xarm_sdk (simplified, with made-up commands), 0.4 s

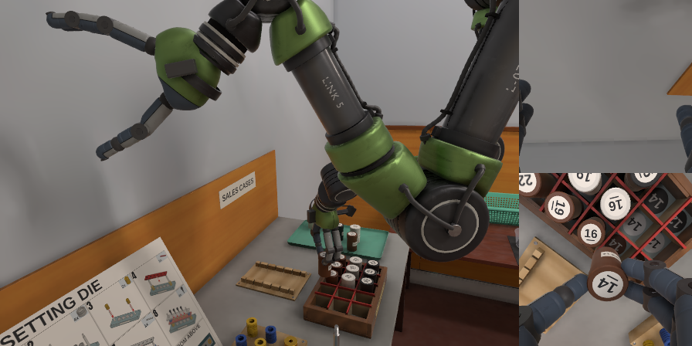R 426 -37 141, 1 -1 -100, -71 71 -1, 27, tips 0 -22 144, 12 22 146, -12 22 146. L 559 469 601, 88 46 -13, -11 -6 -99, 126, tips 0 75 145, 12 -74 147, -12 -74 147. Base. Camera 201 748 604, 44 -86 -28, -90 -44 -6
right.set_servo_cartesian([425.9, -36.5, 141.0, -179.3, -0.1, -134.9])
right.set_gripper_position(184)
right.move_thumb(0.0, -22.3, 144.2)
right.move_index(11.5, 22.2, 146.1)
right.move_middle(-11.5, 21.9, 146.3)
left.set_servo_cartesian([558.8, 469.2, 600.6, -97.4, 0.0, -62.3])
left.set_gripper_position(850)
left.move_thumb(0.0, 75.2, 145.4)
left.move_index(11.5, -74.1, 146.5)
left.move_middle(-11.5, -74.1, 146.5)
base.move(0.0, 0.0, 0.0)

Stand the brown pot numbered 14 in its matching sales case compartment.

right.set_servo_cartesian([418.1, -22.4, 135.5, -179.8, 0.0, -134.9])
right.set_gripper_position(86)
right.move_thumb(0.0, -8.6, 139.4)
right.move_index(11.5, 11.0, 142.4)
right.move_middle(-11.5, 9.1, 142.4)
left.set_servo_cartesian([558.9, 469.3, 600.6, -97.4, 0.0, -62.3])
base.move(0.2, 0.2, 0.0)
